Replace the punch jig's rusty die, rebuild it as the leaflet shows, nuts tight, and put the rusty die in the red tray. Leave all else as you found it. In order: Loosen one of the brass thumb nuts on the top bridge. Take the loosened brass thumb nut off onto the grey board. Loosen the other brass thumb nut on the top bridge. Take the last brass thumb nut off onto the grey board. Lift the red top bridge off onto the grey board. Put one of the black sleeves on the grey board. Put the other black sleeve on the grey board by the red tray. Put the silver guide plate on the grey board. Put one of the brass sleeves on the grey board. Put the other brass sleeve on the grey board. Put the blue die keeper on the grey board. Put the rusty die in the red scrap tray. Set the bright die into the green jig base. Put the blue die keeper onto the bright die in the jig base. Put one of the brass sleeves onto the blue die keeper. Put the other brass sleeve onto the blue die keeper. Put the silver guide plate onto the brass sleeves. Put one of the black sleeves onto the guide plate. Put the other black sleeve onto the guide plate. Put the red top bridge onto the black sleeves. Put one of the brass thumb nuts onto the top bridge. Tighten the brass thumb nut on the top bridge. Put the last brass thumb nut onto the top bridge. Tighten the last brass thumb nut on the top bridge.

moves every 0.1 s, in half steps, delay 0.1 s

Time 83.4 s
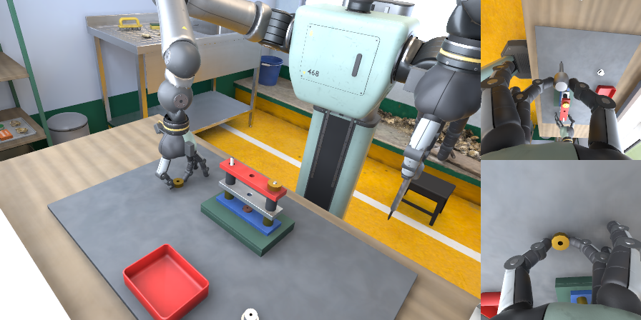C534 R471627413500600500568500573027t500476645i523578645m500521647r477578645e458524480 L574563346500600500433500426020t500520645i523422645m500483646r477422645e640484385

R504436500t500492500i500512494m500509500r500512494 Lt500488496m500520491
R508410498t500493500i500517491r500517491
R516394493500506500500t500496500e522444503
R527392484502542500500i500513491r500513491e536432490
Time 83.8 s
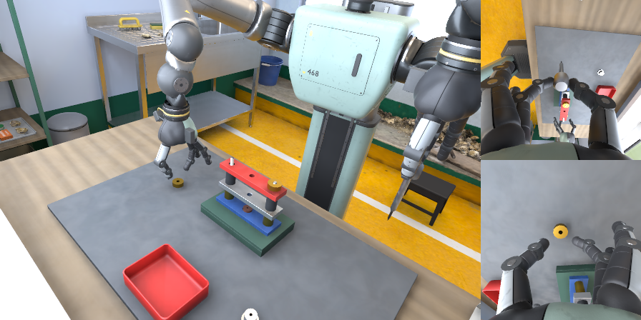C534 R473609412500600499569500572042t500469645i523592637m500529647r477592637e461515482 L574563346500600500433500426020t500521645i523422645m500483646r477422645e640484385

R537396476502580500500i500509493r500508493e549426479
R550406467500602500500i500507494r500506495e551440471
R562416461500610502500r500504496e556450463
R572432454500612500500i500502498e559460451
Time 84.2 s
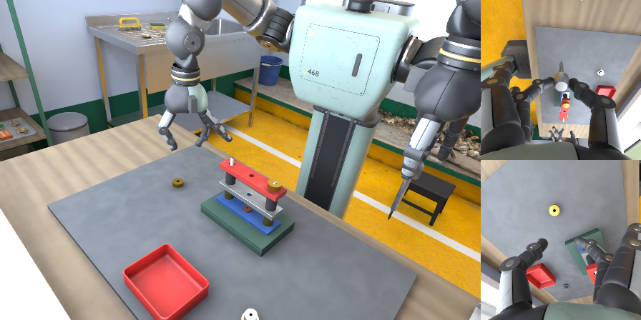C534 R483589405500600500599500511043t500469645i523600631m500530647r477599633e471501477 L574563346500600500433500426020t500521645i523422645m500483646r477422645e640484385

R575448450500608500500i500503497e559472445
R583460445500610500500r500503498e561484439
R585472443500610500500e565492436
R589486443500608500500r500504496e567500434
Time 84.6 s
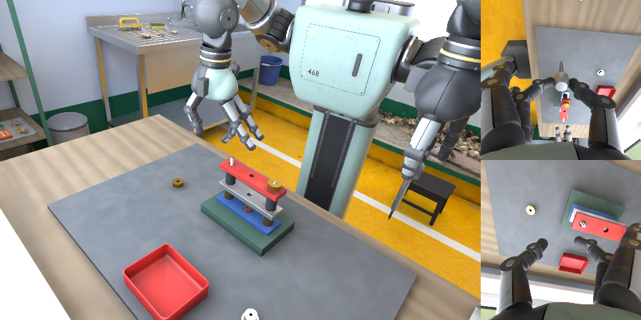C534 R500580393500600500576500435043t500469645i523600631m500530647r477600632e484496465 L574563346500600500433500426020t500521645i523422645m500483646r477422645e640484385

R589498443498608500500e569504436
R589508443498608500500e571510438
R585518445498606500500r500501499e573516440
R574526454498594500500e565518448
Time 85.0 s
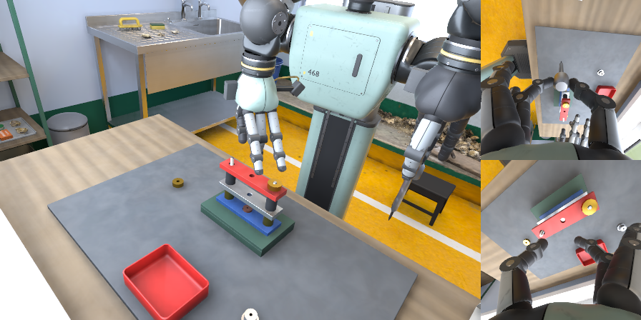C534 R517581381500600500517500401043t500469645i523600631m500530647r477602629e500498452 L574563346500600500433500426020t500521645i523422645m500483646r477422645e640484385

R554530467498578500500e546524459
R531522482498550500500e523522475
R512510495498522498500e507514488
hold
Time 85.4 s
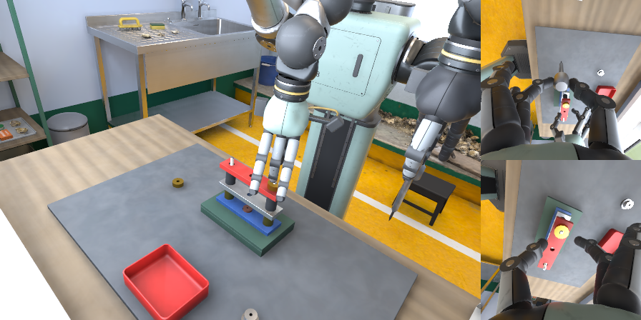C534 R528586374500600500468500405043t500469645i523600631m500530647r477603629e506501446 L574563346500600500433500426020t500521645i523422645m500483646r477422645e640484385

hold
hold
R500498504500500500500
R498504504500504500500t500502500i500502498m500497500
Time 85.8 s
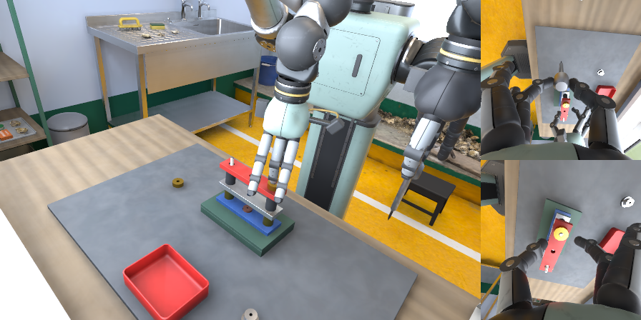C534 R528586374500600500468500405043t500469645i523600631m500530647r477603629e506501446 L574563346500600500433500426020t500521645i523422645m500483646r477422645e640484385

R498518502500520500500t500505500m500494500
R498532502500532500500
R498534502500524500500t500505500m500494500
R500530504t500505500i500503497m500494500
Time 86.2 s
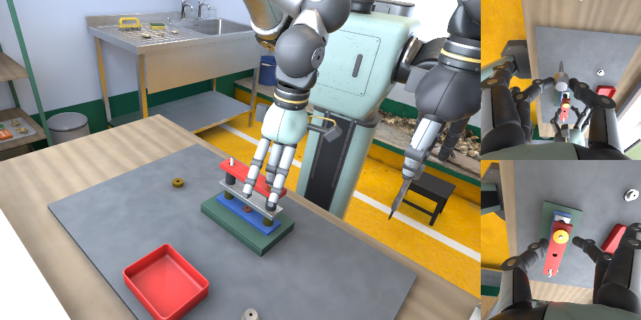C534 R527591374500600500454500411034t500473645i523599632m500525647r477603629e504506445 L574563346500600500433500426020t500521645i523422645m500483646r477422645e640484385

R500516504t500505500m500494500
Rt500505500m500494500
Rt500505500m500494500
Rt500505499i500503497m500491497r500499501
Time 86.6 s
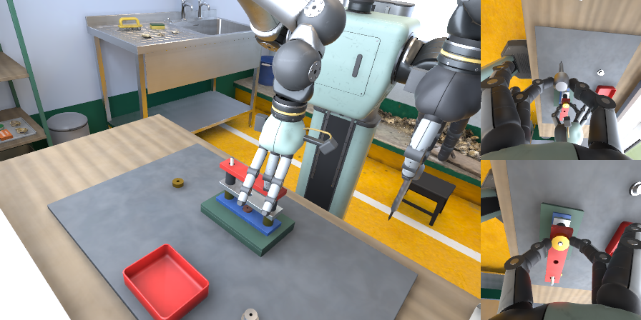C534 R527594374500600500452500412026t500477645i523599632m500520648r477603629e503507444 L574563346500600500433500426020t500521645i523422645m500483646r477422645e640484385

Rt500512495i500500499m500479491r500496504
Rt500520492i500497502m500469484r500494505
R500498504500488500500t500521491i500495504m500469484r500494505
R500498504498446500500t500522491i500496503m500468484r500494505
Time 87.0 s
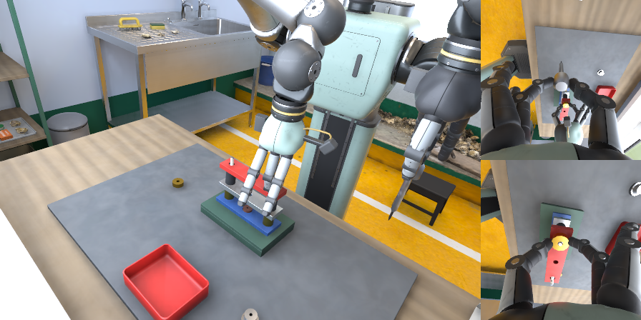C534 R527594374500600500461500408022t500479645i523592638m500518646r477597634e503507444 L574563346500600500433500426020t500521645i523422645m500483646r477422645e640484385

R500498504498404500500i500497502r500494505e518474507
R500496504500386500500t500521491i500498501r500493505
R500498504500382500500r500493505
R500498504500382498500e526474507
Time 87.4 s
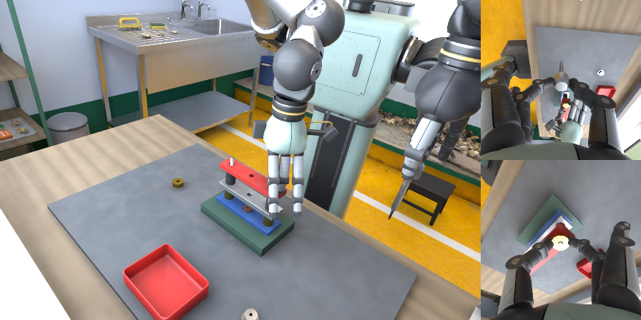C534 R527594374500600500532500405021t500479645i523586642m500518646r477590639e507501446 L574563346500600500433500426020t500521645i523422645m500483646r477422645e640484385

R500498504500382498500i500503498r500496503
R502498504500380500500
R500498504500382500500r500499500
R500498504500384500500e532478506
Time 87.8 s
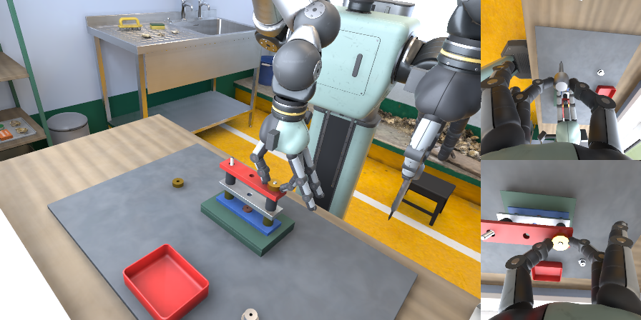C534 R527594374500600500594500466021t500479644i523586642m500518646r477587641e513495448 L574563346500600500433500426020t500521645i523422645m500483646r477422645e640484385

R500498506500384500500
R500498506500384500500e518492503
R500498506500386498500e504502498
R498498504500388498500e500504496
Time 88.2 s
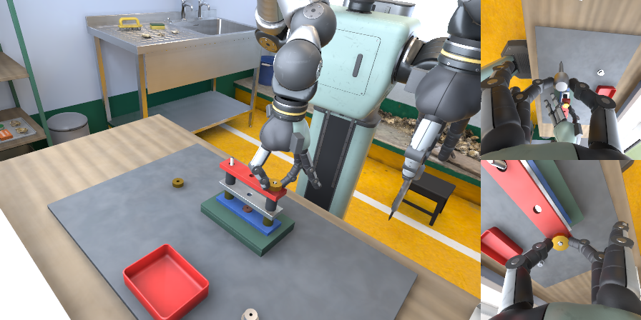C534 R528594374500600500581500558021t500479644i523586642m500518646r477583644e517492450 L574563346500600500433500426020t500521645i523422645m500483646r477422645e640484385

R498498504500386500500e500504496 L498496504
R500498504500388500500e502504496
R500498504500390500500e502504496
R498498504500390498500e500504498
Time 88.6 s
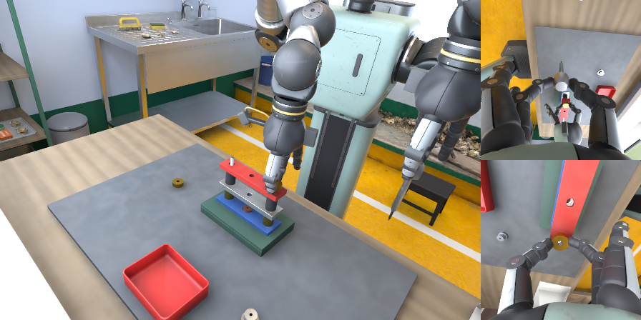C534 R528594374500600500521500598021t500479644i523586642m500518646r477583644e517492450 L574563346500600500433500426020t500521645i523422645m500483646r477422645e640484385

R498498504500388498500e500504498
R498498504500386500500e502502498
R498498504498388500500e500504496
R498498504500388500500e502504496
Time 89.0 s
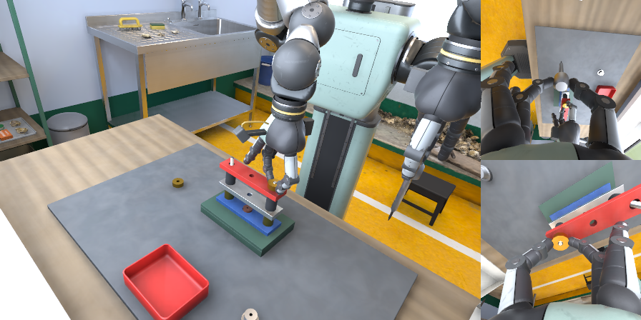C534 R527594374500600500442500581021t500479644i523586642m500518646r477583644e517492450 L574563346500600500433500426020t500521645i523422645m500483646r477422645e640484385

R498498504500386500500e500504496
R500498502500388498500e502504496
R500498502500386498500e500504498
R500498504500386500500e502504496
